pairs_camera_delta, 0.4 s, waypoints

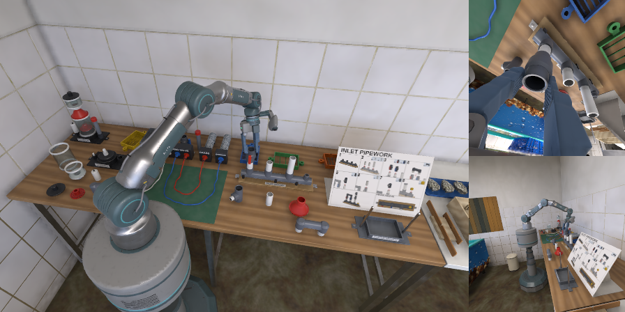R 103 -32 1258, 10 92 37, 95 -20 24, 40. Base. Camera 1031, 1 -74 -68

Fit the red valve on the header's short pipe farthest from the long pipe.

position x=+0 y=+19 z=+16 rotation rx=+0.1 ry=+0.3 rz=-0.3 grip=-10 | base forward=+0 left=+0 turn_left=+0.0
